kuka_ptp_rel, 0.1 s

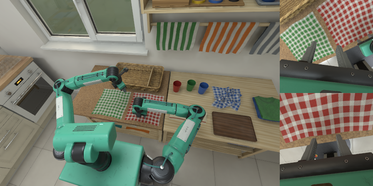R joints 79 27 -88 118 80 -92 91, 447 -43 75, 0 0 -100, 0 -100 0, 48. L joints 102 33 -80 109 92 -99 34, 551 99 295, 23 -1 -97, -65 -75 -15, 49. Torso joints 543. Base. Camera 19 -242 1038, 55 22 -80, 23 -97 -11

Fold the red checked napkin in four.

R: PTP_REL {A1 -0.31, A2 -0.32, A3 -0.28, A4 -0.28, A5 -0.45, A6 0.21, A7 0.08}
L: PTP_REL {A1 -0.65, A2 -0.77, A3 -0.33, A4 -1.09, A5 -0.57, A6 0.29, A7 -4.38}
